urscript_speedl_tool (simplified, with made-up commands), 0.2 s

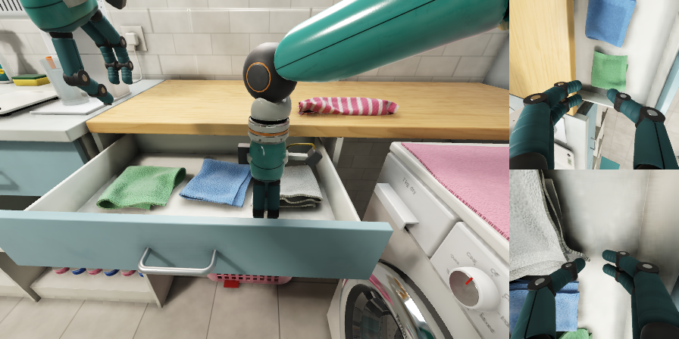R 20 283 296, 0 100 -3, -5 -3 -100, 24, tips 0 -22 145, 12 20 146, -12 20 146. L -229 74 366, 2 93 36, -4 36 -93, 36, tips 0 27 146, 12 -26 146, -12 -26 146. Base. Head 0 33. Camera 1063, 0 54 84, 100 0 0

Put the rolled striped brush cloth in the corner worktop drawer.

right: speedl(in_tool([0.002, 0.001, -0.029, 0.00, 0.00, 0.00]), a=5)
right: rq_move(206)
right: set_thumb([0.000, 0.000, 0.000])
right: set_index([0.000, 0.000, 0.000])
right: set_middle([0.000, 0.000, 0.000])
left: speedl(in_tool([0.000, 0.000, 0.000, 0.00, 0.00, 0.00]), a=5)
left: rq_move(181)
left: set_thumb([0.000, 0.000, 0.000])
left: set_index([0.000, 0.000, 0.000])
left: set_middle([0.000, 0.000, 0.000])
set_base([0.000, 0.000, 0.00])
set_head([0.00, 0.00])
